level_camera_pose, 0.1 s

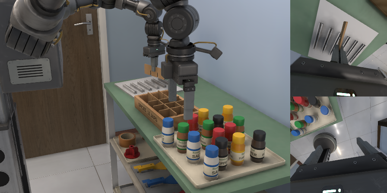R 80 323 762, 0 100 0, 23 0 -97, 110. L 37 482 1619, 0 100 0, -75 0 -66, 2. Base. Camera 1375, -1 36 93, 100 2 0
R520581440500600500523500403110 L509620655500600500425500434002 B500500500

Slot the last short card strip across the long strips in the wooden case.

L510620646500600500438500422000
